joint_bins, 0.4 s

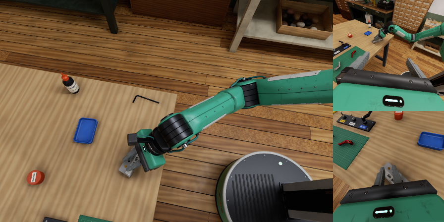R joints 39 18 -33 96 -152 73 13, 738 -108 49, 66 29 -69, 40 -91 0, 22. L joints 27 47 9 121 -70 86 -30, 484 274 288, 25 -89 -39, -97 -25 -4, 110. Torso joints 617. Camera 627 -7 701, -1 -39 -92, -100 0 1

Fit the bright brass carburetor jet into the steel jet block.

129 125 126 118 127 121 126 51 128 128 128 128 128 128 128 255 128
